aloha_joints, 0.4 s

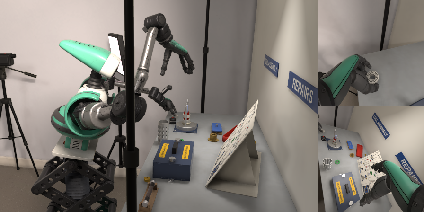R joints 126 51 -48 90 -85 115 -159, 434 -244 423, 0 -1 -100, 91 42 0, 96, tips 15 -12 123, 21 106 124, 4 106 125, -13 107 122, -28 104 102. L joints 125 89 -121 121 37 -70 131, 541 437 35, 55 -15 -82, -26 -97 0, 36, tips 15 -12 125, 15 -82 125, 6 -44 74, -10 -40 66, -21 -39 59. Torso joints 174. Base. Camera 253 -1455 629, 9 96 -28, 100 -9 1
[2.183, 1.562, -2.113, 2.110, 0.647, -1.220, 2.282, 0.37, 0.015, -0.012, 0.125, 0.015, -0.082, 0.125, 0.006, -0.044, 0.074, -0.010, -0.040, 0.066, -0.021, -0.039, 0.059, 2.203, 0.885, -0.832, 1.579, -1.477, 2.010, -2.782, 1.00, 0.015, -0.012, 0.123, 0.021, 0.106, 0.124, 0.004, 0.106, 0.125, -0.013, 0.107, 0.122, -0.028, 0.104, 0.102, 0.174, 0.000, 0.000, 0.000]

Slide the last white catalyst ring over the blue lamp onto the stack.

[2.141, 1.545, -2.131, 2.096, 0.605, -1.195, 2.337, 0.31, 0.015, -0.017, 0.125, 0.015, -0.077, 0.125, 0.006, -0.044, 0.074, -0.010, -0.040, 0.066, -0.022, -0.040, 0.058, 2.204, 0.885, -0.832, 1.579, -1.477, 2.010, -2.782, 1.00, 0.015, -0.012, 0.123, 0.021, 0.106, 0.124, 0.004, 0.106, 0.125, -0.013, 0.107, 0.122, -0.028, 0.104, 0.102, 0.174, 0.000, 0.000, 0.000]
